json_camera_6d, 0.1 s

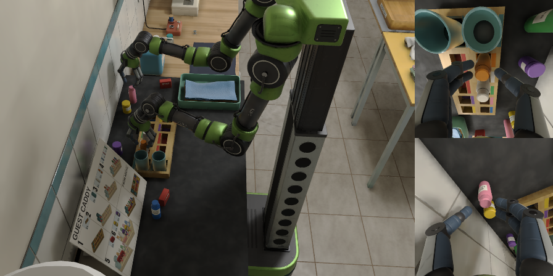R -361 -264 1970, -9 78 62, 90 33 -28, 41, tips 0 -30 145, 12 29 147, -12 28 146. L -269 20 1750, 1 68 73, -99 -11 12, 37, tips 0 28 146, 12 -25 147, -12 -27 147. Base. Camera 1416, 2 -67 -74
{"right": {"position": [-0.361, -0.264, 1.970], "rotation": [0.425, -0.534, 0.731, 0.900, 0.334, -0.280], "gripper": 0.041, "thumb": [0.000, -0.030, 0.145], "index": [0.012, 0.029, 0.147], "middle": [-0.012, 0.028, 0.146]}, "left": {"position": [-0.269, 0.020, 1.750], "rotation": [-0.164, 0.723, -0.671, -0.986, -0.111, 0.122], "gripper": 0.037, "thumb": [0.000, 0.028, 0.146], "index": [0.012, -0.025, 0.147], "middle": [-0.012, -0.027, 0.147]}, "base": [0.000, 0.000, 0.000]}

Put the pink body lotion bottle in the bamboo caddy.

{"right": {"position": [-0.361, -0.264, 1.970], "rotation": [0.425, -0.535, 0.730, 0.900, 0.334, -0.280], "gripper": 0.041, "thumb": [0.000, -0.030, 0.146], "index": [0.012, 0.028, 0.147], "middle": [-0.012, 0.028, 0.146]}, "left": {"position": [-0.269, 0.019, 1.749], "rotation": [-0.164, 0.723, -0.671, -0.986, -0.111, 0.122], "gripper": 0.039, "thumb": [0.000, 0.029, 0.145], "index": [0.012, -0.027, 0.147], "middle": [-0.012, -0.028, 0.146]}, "base": [0.000, 0.000, 0.000]}
